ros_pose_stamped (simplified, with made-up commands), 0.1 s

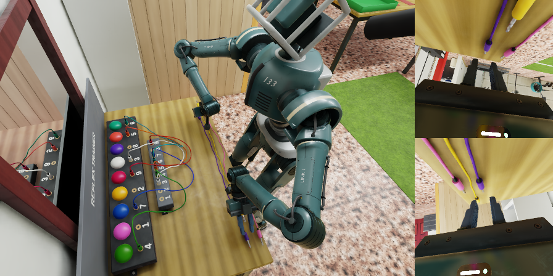R 268 -278 58, 8 -70 -71, 100 10 1, 25. L 269 370 59, 2 71 -70, -100 2 0, 25. Base. Camera 511 611 930, -20 -61 -76, -96 29 2
right_pose: {position: {x: 0.2684, y: -0.2784, z: 0.0581}, orientation: {x: 0.624, y: 0.683, z: -0.251, w: 0.286}}
right_gripper: {position: 0.0253}
left_pose: {position: {x: 0.2693, y: 0.3702, z: 0.0586}, orientation: {x: -0.648, y: 0.658, z: 0.268, w: 0.275}}
left_gripper: {position: 0.0252}
base: {forward: 0.0000, left: 0.0000, turn_left: 0.000}

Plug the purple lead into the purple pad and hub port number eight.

right_pose: {position: {x: 0.2696, y: -0.2774, z: 0.0481}, orientation: {x: 0.626, y: 0.681, z: -0.255, w: 0.282}}
left_pose: {position: {x: 0.2693, y: 0.3702, z: 0.0486}, orientation: {x: -0.648, y: 0.658, z: 0.267, w: 0.275}}
base: {forward: -0.0001, left: 0.0001, turn_left: 0.000}
